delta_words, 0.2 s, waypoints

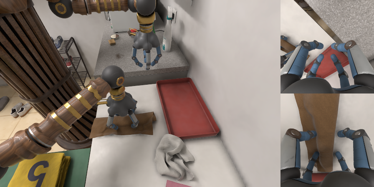R -111 579 359, 0 100 0, 64 0 77, 100, tips 0 -60 179, 59 0 179, 0 59 179, -59 0 179. L 15 420 611, 0 100 0, -9 0 100, 43, tips 0 32 179, 31 0 178, 0 -31 179, -32 0 179. Base. Camera 1419, -4 74 68, 100 5 0

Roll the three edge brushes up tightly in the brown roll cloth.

R down 3 away 1 tipaway 0 open 1i500500500m500500500r500500500 L right 0t500500500i500500500m500500500r500500500 B500500500
